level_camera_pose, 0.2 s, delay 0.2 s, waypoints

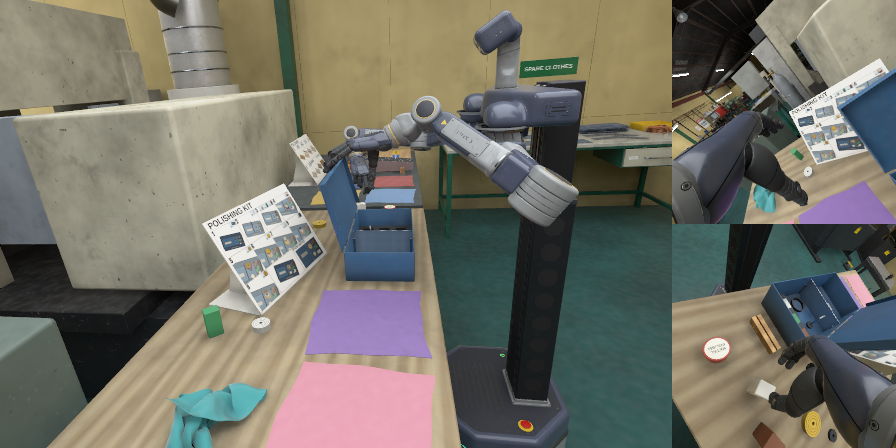R 87 455 1631, -5 98 18, 29 19 -94, 45, tips 15 17 124, 24 77 125, 7 77 125, -10 40 66, -21 39 59. L 18 231 949, -42 91 7, 89 42 -15, 96, tips 15 12 123, 21 -106 124, 4 -106 125, -13 -107 122, -28 -104 102. Base. Camera 603, -3 35 94, 100 8 0
R522614658495598518529519406045t500500500i500500500m500500500r500500500l500500500 L505558487458591507589542485096t500500500i500500500m500500500r500500500l500500500 B500500500

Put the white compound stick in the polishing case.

R518622662493598519534520408045 L504558487
